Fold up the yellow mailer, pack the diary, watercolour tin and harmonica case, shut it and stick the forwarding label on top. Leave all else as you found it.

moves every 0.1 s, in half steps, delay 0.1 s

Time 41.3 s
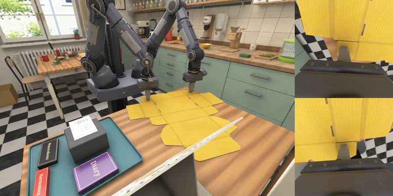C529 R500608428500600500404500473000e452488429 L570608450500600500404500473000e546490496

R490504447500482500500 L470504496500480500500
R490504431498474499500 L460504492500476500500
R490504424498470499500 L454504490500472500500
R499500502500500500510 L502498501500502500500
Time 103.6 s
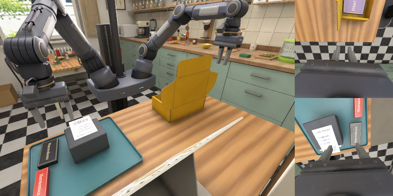C529 R421579342501600501410501457075e406491413 L593555422494600496450500587024e555498491

R461524478
R484526492
R496516499
R499506502
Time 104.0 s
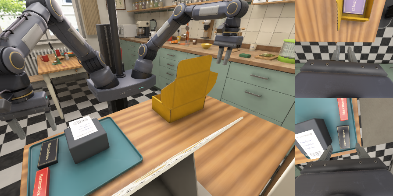C529 R411584336500600500409501458075e405495408 L593555422494600496450500587024e555498491

R500500503
hold
hold
hold
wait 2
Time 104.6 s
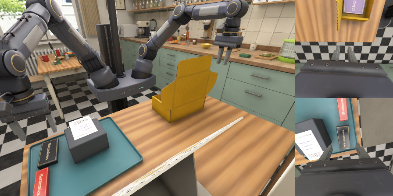C529 R411585336500600500409500458075e405495408 L593555422494600496450500587024e555498491

R502498504
hold
hold
hold
R502512501500498500500
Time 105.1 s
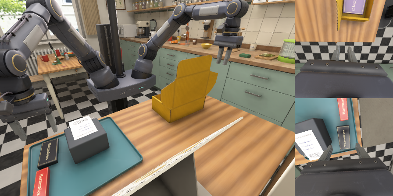C529 R411585336500600500409500458075e405495408 L593555422494600496450500587024e555498491

R502528501
R502554501500498500500
R499570502
R499570502
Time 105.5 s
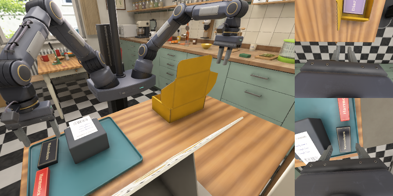C529 R412593336500600500410500457075e405497406 L593555422494600496450500587024e555498491

R499556502
R500542503
R500532503
R499514502
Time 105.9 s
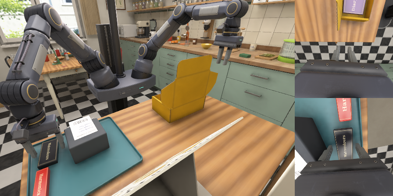C529 R412605336500600501410500457075e405502401 L593555422494600496450500587024e555498491

hold
R500498503
R500498503500500500471
hold
hold
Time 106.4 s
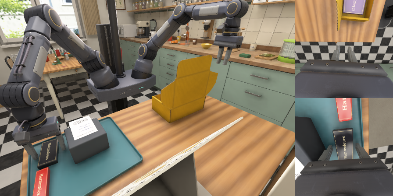C529 R411607336500600500410500457075e405503400 L593555422494600496450500587024e555498491

hold
hold
hold
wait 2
R500482503
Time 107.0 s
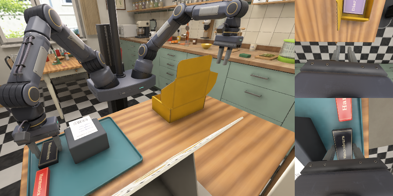C529 R411607336500600500410500457054e405503400 L593555422494600496450500587024e555498491

R500462503
R500428500500498500500
R502402501
R511390509500498500500
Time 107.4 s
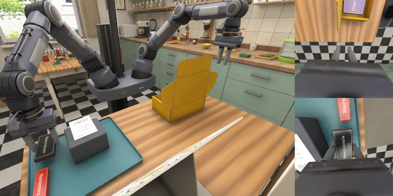C529 R411596336500600500410500456054e405500403 L593555422494600496450500587024e555498491

R526392519500498500500
R564432543500496500500
R598472564
R613496574500498500500
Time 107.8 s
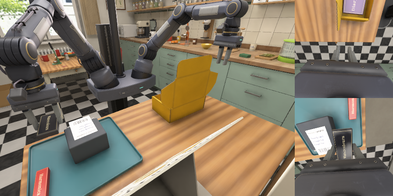C529 R422578342500600500411500454054e406491413 L593555422494600496450500587024e555498491

R613498574500498500500e516482524
R615498575
R613498574500498500500
R613500574501496498500
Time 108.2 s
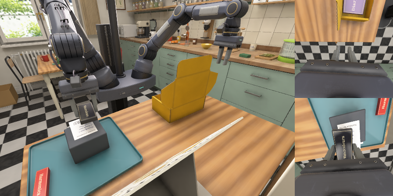C529 R447578358500600500412499453054e410486419 L593555422494600496450500587024e555498491

R613500574
R616500576
R612498572498498499500
R616498573498496499500
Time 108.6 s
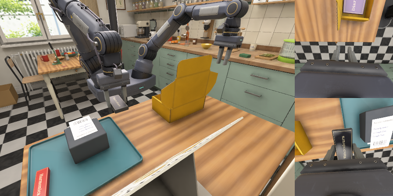C529 R472579373500600500412500452054e418485420 L593555422494600496450500587024e555498491

R614498569
R618500565
R623500558
R625502550
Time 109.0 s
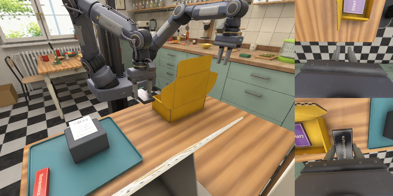C529 R498579387500600499413500450054e432486420 L593555422494600496450500587024e555498491

R623502546
R607506540
R590512533
R554520519
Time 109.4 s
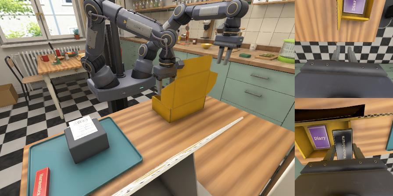C529 R523580396500600500413499450054e452493420 L594555422494600496450500587024e555498491

R520524507
R500516500
R497506500
R497500500
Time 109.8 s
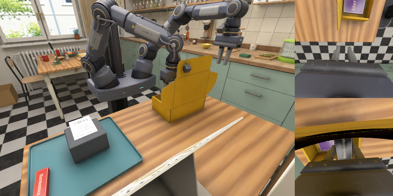C529 R529585397500600499413500450054e459497420 L594555422494600496450500587024e555498491

hold
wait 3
R496498499
hold
hold
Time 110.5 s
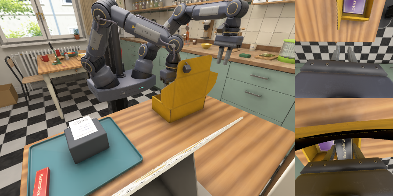C529 R529585397500600499413500450054e459497420 L594555423494600496450500587024e555498491

R496498502
hold
R497500500
R497512500500498500500
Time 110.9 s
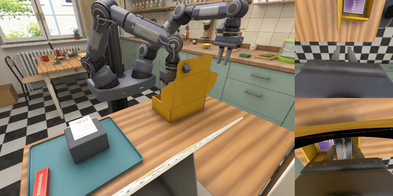C529 R528585397500600499413500450054e458497420 L594555422494600496450500587024e555498491

R497528500
R499554502
R497572503
R496572502
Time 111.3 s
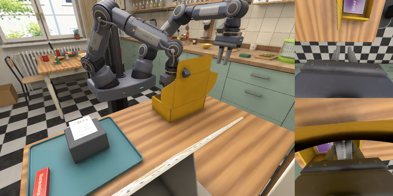C529 R528591397500600500414500450054e460499419 L594555423494600496450500587024e555498491

R497556500501500498500
R497540500
R497530500500500500510
R497514500
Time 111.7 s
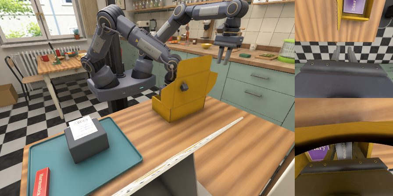C529 R528605397500600500414500450054e464504416 L594555422494600496450500587024e555498491

hold
R499498502
hold
hold
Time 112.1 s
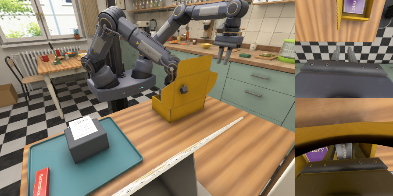C529 R528607397500600500414500450064e465505416 L594555423494600496450500587024e555498491

hold
hold
R497482500e492498494
R496462502
R496434502
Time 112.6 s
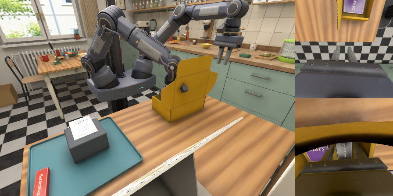C529 R528605397500600500414500450064e464504416 L594555422493600496450500587024e555498491

R496408505
R484394500
R467398493
R428432477
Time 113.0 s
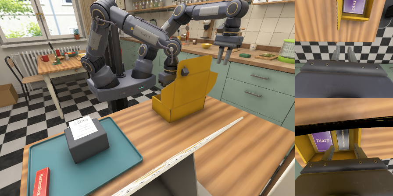C529 R526585397500600500414500450064e458497419 L594555423493600496450500587024e555498491

R393474460498502499500
R378492450497502497500
R376496446496502499480
R383498437
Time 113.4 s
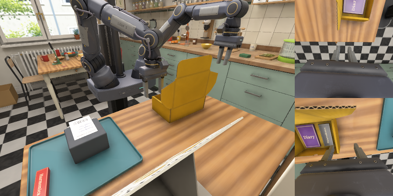C529 R503579389502600498413501451064e440488420 L593555422493600496450500587024e555498491

R395498426498502499500
R402498411498502499500
R410500404496502499500
R411500400
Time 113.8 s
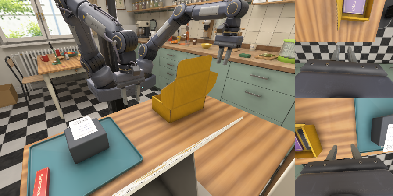C529 R481579371503600497412501452044e425486419 L593555422494600496450500587024e555498491

R413498401496502499500
R413498401
R411498400496502499500
R414500403
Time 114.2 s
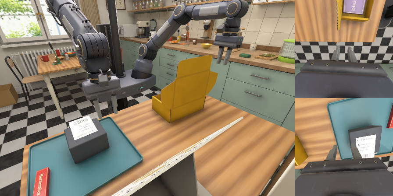C529 R462579350503600494412500453044e419489414 L593555422494600496450500587024e555498491

R411500400497502497500
R414498403497502497500
R414498403496502499500
R416498404496500499500
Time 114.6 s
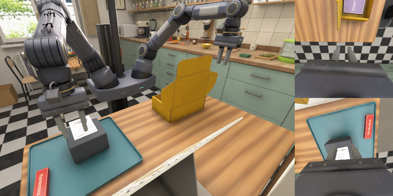C529 R442579328505600492411501454044e415496405 L593555422494600496450500587024e555498491

R418500408496500499500
R429510423496502499500
R450520445
R472526469
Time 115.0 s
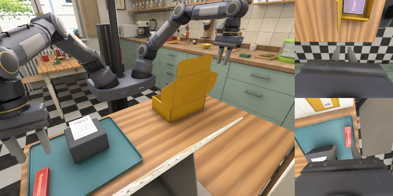C529 R426580309506599490411501454044e413510394 L593555422494600496450500587024e555498491

R491526490
R498516499
R499504502
hold
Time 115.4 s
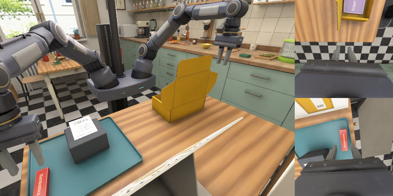C529 R423585306506599490411500454044e412516390 L593555422494600496450500587024e555498491

hold
R500498503
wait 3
R502498504
R503498505
hold
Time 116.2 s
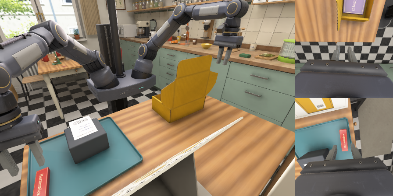C529 R423585306506599490411500454044e412516390 L593555422494600496450500587024e555498491

hold
hold
R500508503
R500524503498498499500
R500546503
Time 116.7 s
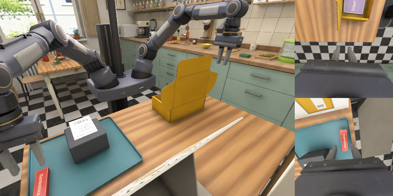C529 R424586307506599490411500454044e412516390 L593555422494600496450500587024e555498491

R500562503
R502562504
R500550503
R500536503
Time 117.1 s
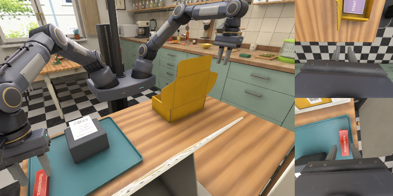C529 R424598307506599489411501454044e411519388 L593555422494600496450500587024e555498491

R500526503
R499514504
hold
hold
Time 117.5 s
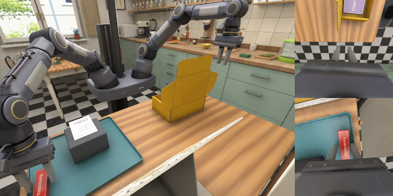C529 R424605307506599489411501454044e411521387 L593555422494600496450500587024e555498491

R500496500499500502479
hold
R500498503
hold
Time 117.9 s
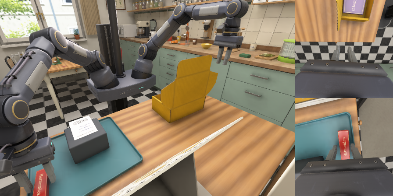C529 R424604307505599489411500454044e412521387 L593555422494600496450500587024e555498491

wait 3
R500498503500500500490
hold
hold
R499482502
R499462502
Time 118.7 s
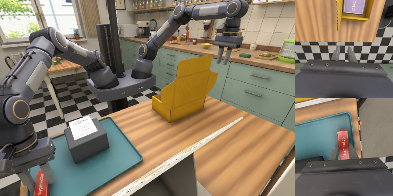C529 R424604307505599489411500454031e412521387 L593555422494600496450500587024e555498491

R500430503
R503402505500498500500
R511390515
R524398530
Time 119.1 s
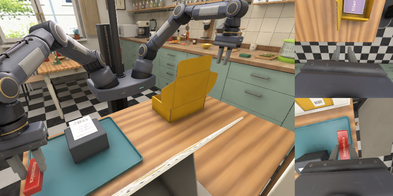C529 R424588307506599489412500453031e412516390 L593555422494600496450500587024e555498491

R550438562e500438544
R573478590501498498500
R584496602
R589498608500498500500
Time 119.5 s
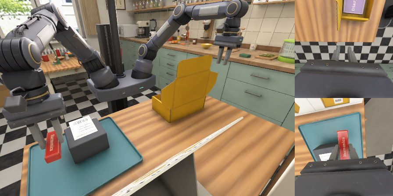C529 R437577322506599489412500452031e412502400 L593555422494600496450500587024e555498491

R585498604
R586498603
R588498604501498498500
R586498606
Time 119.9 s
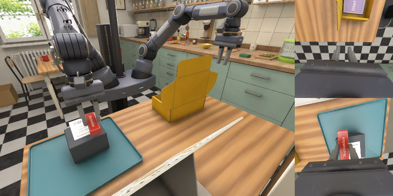C529 R456577344506599489412500452031e415491412 L593555422494600496450500587024e555498491

R585500604
R584500602
R584498602
R586498603500498500500
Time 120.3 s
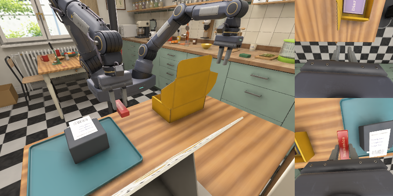C529 R475578366506599489413500451031e419485420 L593555422494600496450500587024e555498491

R592498602
R597500593501498498500
R605500577
R614500564
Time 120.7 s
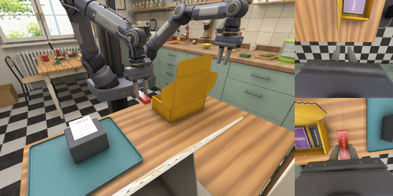C529 R496578386506599489413500450031e428484423 L594555422494600496450500587024e555498491

R619500557
R619500555500500500500
R620500553
R618500552
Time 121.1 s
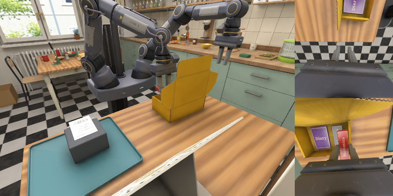C529 R523578398506599490413500450031e447488424 L594555422494600496450500587024e555498491

R608504548
R587508539
R552516522
R521522509
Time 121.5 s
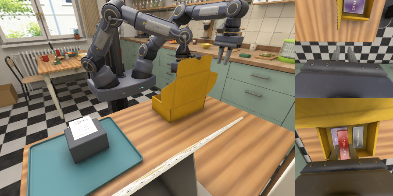C529 R545580407506599489413500450031e466497428 L594555423494600496450500587024e555498491

R503516503
R497506500
hold
hold
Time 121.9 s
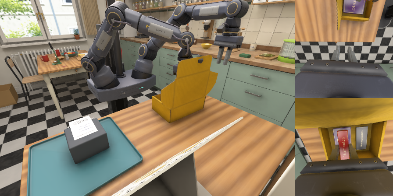C529 R547583408506599489413500450031e469500428 L594555423494600496450500587024e555498491

hold
hold
hold
R494498498
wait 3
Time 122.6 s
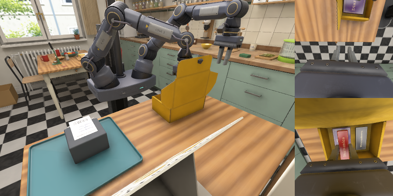C529 R546583407506599489413500450031e469500428 L594555423493600496450500587024e555498491

R496510502
R496524502e506512490
R496544502
R499560502
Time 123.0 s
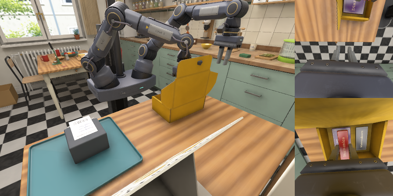C529 R546586408506599489413500450031e470500427 L594555423493600496450500587024e555498491

R499558502
R497546500
R496534502
R497522500500500500510
